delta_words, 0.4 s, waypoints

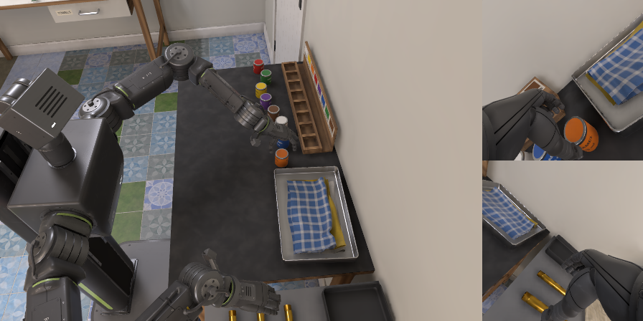R -10 846 243, 5 100 0, 100 -5 3, 72, tips 13 -3 104, 17 82 105, 3 82 105, -11 82 102, -23 82 89. L 96 922 766, 8 100 1, -99 8 -9, 65, tips 13 -1 105, 18 -78 106, 4 -78 105, -11 -79 102, -23 -80 90. Base. Camera 998, -4 79 62, 100 5 0

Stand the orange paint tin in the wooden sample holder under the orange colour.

R right 0 open 1t500499500i500501500m500500500r500500500l500500500 L left 1 down 36 near 1 cw 1 open 1t500500500i500500500m500500500r500500500l500500500 B500500500
